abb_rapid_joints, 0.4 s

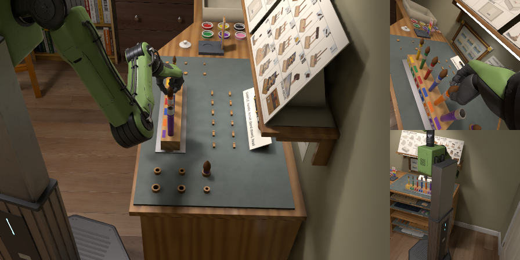R joints -21 36 127 -80 61, 362 -339 1040, 3 -2 -100, 78 -63 4, 14, tips 14 34 123, 24 63 125, 6 63 125, -10 43 55. Torso joints 930. Base. Camera -717 -719 1972, 69 18 -70, 29 -96 4
MoveAbsJ [-21.4,36.0,127.3,-79.6,60.5], vmax, fine, tool0;
g_MoveTo 14.0;
Set_thumb [14.3,34.0,123.0];
Set_index [23.8,62.5,125.4];
Set_middle [5.9,63.5,125.0];
Set_ring [-10.2,43.3,55.5];
Set_torso [930.4];
Set_base [0.0,0.0,0.0];

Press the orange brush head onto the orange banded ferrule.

MoveAbsJ [-19.7,36.1,129.0,-85.8,63.6], vmax, fine, tool0;
g_MoveTo 0.0;
Set_thumb [18.7,60.5,111.8];
Set_index [21.0,46.6,120.0];
Set_middle [5.6,48.1,118.7];
Set_ring [-10.2,43.3,55.4];
